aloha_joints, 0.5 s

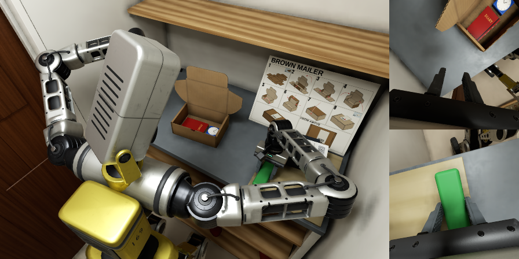R joints 99 67 -111 105 -80 86 -135, 372 -325 25, -23 4 -97, 16 99 0, 45. L joints 126 42 -109 94 -71 87 -13, 483 201 236, 17 0 -99, -87 -48 -15, 36. Torso joints 377. Base. Camera -193 -334 838, 60 32 -73, 41 -91 -5
[2.190, 0.729, -1.900, 1.640, -1.241, 1.527, -0.224, 0.32, 1.725, 1.164, -1.938, 1.830, -1.400, 1.496, -2.348, 0.41, 0.377, 0.000, 0.000, 0.000]

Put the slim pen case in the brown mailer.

[2.191, 0.729, -1.900, 1.641, -1.241, 1.527, -0.224, 0.32, 1.864, 1.182, -1.857, 1.843, -1.300, 1.685, -2.327, 0.32, 0.377, 0.000, 0.000, 0.000]
